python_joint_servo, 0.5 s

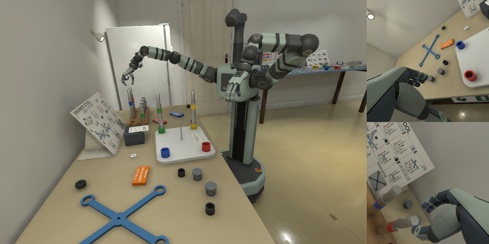R joints 134 44 29 35 59 -34 -72, 562 -586 285, -1 0 -100, 93 -37 -1, 36, tips 12 15 104, 20 64 105, 5 64 105, -9 34 55. L joints 154 47 57 116 71 -11 -25, 473 234 294, 0 0 -100, -100 0 0, 81, tips 13 10 103, 18 -89 104, 3 -89 105, -11 -90 102. Torso joints 595. Base. Camera 1181 650 521, -62 -67 -40, -72 70 -5
right.servo_j([2.342, 0.764, 0.509, 0.606, 1.024, -0.595, -1.252])
right.gripper.move(0.036)
right.move_thumb(0.012, 0.015, 0.104)
right.move_index(0.020, 0.064, 0.105)
right.move_middle(0.005, 0.064, 0.105)
right.move_ring(-0.009, 0.034, 0.055)
left.servo_j([2.691, 0.825, 0.991, 2.017, 1.238, -0.191, -0.439])
left.gripper.move(0.081)
left.move_thumb(0.013, 0.010, 0.103)
left.move_index(0.018, -0.089, 0.104)
left.move_middle(0.003, -0.089, 0.105)
left.move_ring(-0.011, -0.090, 0.102)
torso.move(0.595)
base.move(0.000, 0.000, 0.000)

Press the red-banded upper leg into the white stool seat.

right.servo_j([2.348, 0.815, 0.549, 0.684, 1.010, -0.519, -1.240])
right.move_middle(0.006, 0.065, 0.105)
